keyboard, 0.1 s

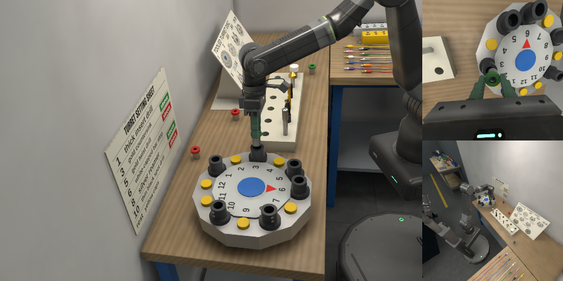R 40 716 972, -5 98 -19, -24 -19 -95, 32. Base. Camera 895, -8 60 80, 99 13 0

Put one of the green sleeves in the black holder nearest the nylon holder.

> f3 x14
